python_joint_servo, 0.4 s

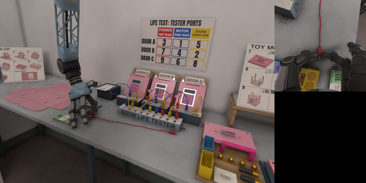R joints -58 64 19 97 -59 55 -122, 356 534 13, 35 -37 -86, -51 -84 15, 8, tips 0 -18 158, 30 95 176, 0 14 160, -30 100 174. Torso joints 590. Base. Camera 375 -188 402, 27 90 -34, 96 -27 5
arm.servo_j([-1.016, 1.118, 0.333, 1.696, -1.026, 0.957, -2.128])
arm.gripper.move(0.008)
arm.move_thumb(0.000, -0.018, 0.158)
arm.move_index(0.030, 0.095, 0.176)
arm.move_middle(0.000, 0.014, 0.160)
arm.move_ring(-0.030, 0.100, 0.174)
torso.move(0.590)
base.move(0.000, 0.000, 0.000)

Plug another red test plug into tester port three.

arm.servo_j([-1.033, 1.114, 0.315, 1.716, -1.053, 0.928, -2.074])
arm.gripper.move(0.022)
arm.move_thumb(0.000, -0.025, 0.158)
arm.move_index(0.030, 0.112, 0.167)
arm.move_middle(0.000, 0.021, 0.159)
arm.move_ring(-0.030, 0.113, 0.166)
